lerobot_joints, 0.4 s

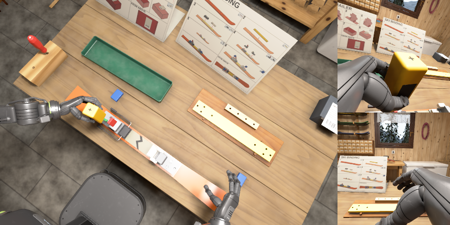R joints 56 89 -59 121 44 -23 92, 536 -310 226, 49 58 -65, 87 -34 36, 75, tips 13 -4 104, 18 83 105, 3 84 105, -10 84 102, -23 82 89. L joints 66 78 -70 131 61 -27 95, 479 156 200, 13 -84 -52, -99 -15 0, 36, tips 16 -15 104, 19 -63 105, 5 -64 105, -10 -64 103, -24 -59 92. Torso joints 652. Base. Camera 474 -145 972, 20 12 -97, 58 -81 2
{"right_j1.pos": 56.3, "right_j2.pos": 89.3, "right_j3.pos": -58.6, "right_j4.pos": 121.4, "right_j5.pos": 44.0, "right_j6.pos": -22.5, "right_j7.pos": 92.3, "right_grip.pos": 93, "right_thumb_x.pos": 13.1, "right_thumb_y.pos": -4.4, "right_thumb_z.pos": 104.5, "right_index_x.pos": 17.6, "right_index_y.pos": 83.2, "right_index_z.pos": 105.2, "right_middle_x.pos": 3.0, "right_middle_y.pos": 83.6, "right_middle_z.pos": 105.4, "right_ring_x.pos": -10.5, "right_ring_y.pos": 83.8, "right_ring_z.pos": 101.7, "right_little_x.pos": -22.7, "right_little_y.pos": 82.1, "right_little_z.pos": 88.8, "left_j1.pos": 65.8, "left_j2.pos": 78.5, "left_j3.pos": -70.2, "left_j4.pos": 130.6, "left_j5.pos": 60.6, "left_j6.pos": -27.1, "left_j7.pos": 95.4, "left_grip.pos": 45, "left_thumb_x.pos": 16.4, "left_thumb_y.pos": -14.8, "left_thumb_z.pos": 104.5, "left_index_x.pos": 19.1, "left_index_y.pos": -63.3, "left_index_z.pos": 105.2, "left_middle_x.pos": 4.6, "left_middle_y.pos": -63.7, "left_middle_z.pos": 105.1, "left_ring_x.pos": -10.4, "left_ring_y.pos": -63.6, "left_ring_z.pos": 102.6, "left_little_x.pos": -23.8, "left_little_y.pos": -59.2, "left_little_z.pos": 91.9, "t1.pos": 651.5, "forward.pos": 0.0, "left.pos": 0.0, "turn_left.pos": 0.0}

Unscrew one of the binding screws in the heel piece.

{"right_j1.pos": 56.2, "right_j2.pos": 89.6, "right_j3.pos": -58.6, "right_j4.pos": 121.7, "right_j5.pos": 43.6, "right_j6.pos": -22.3, "right_j7.pos": 92.7, "right_grip.pos": 93, "right_thumb_x.pos": 13.1, "right_thumb_y.pos": -3.5, "right_thumb_z.pos": 104.2, "right_index_x.pos": 17.9, "right_index_y.pos": 82.6, "right_index_z.pos": 104.9, "right_middle_x.pos": 2.9, "right_middle_y.pos": 83.5, "right_middle_z.pos": 105.4, "right_ring_x.pos": -10.5, "right_ring_y.pos": 84.3, "right_ring_z.pos": 101.7, "right_little_x.pos": -22.9, "right_little_y.pos": 83.6, "right_little_z.pos": 88.6, "left_j1.pos": 70.2, "left_j2.pos": 78.8, "left_j3.pos": -71.2, "left_j4.pos": 131.1, "left_j5.pos": 64.6, "left_j6.pos": -29.3, "left_j7.pos": 94.3, "left_grip.pos": 26, "left_thumb_x.pos": 14.2, "left_thumb_y.pos": -45.6, "left_thumb_z.pos": 94.5, "left_index_x.pos": 17.3, "left_index_y.pos": -44.4, "left_index_z.pos": 100.3, "left_middle_x.pos": 4.2, "left_middle_y.pos": -55.2, "left_middle_z.pos": 103.0, "left_ring_x.pos": -9.6, "left_ring_y.pos": -58.9, "left_ring_z.pos": 101.6, "left_little_x.pos": -23.5, "left_little_y.pos": -58.4, "left_little_z.pos": 91.9, "t1.pos": 651.8, "forward.pos": 0.0, "left.pos": 0.1, "turn_left.pos": 0.0}
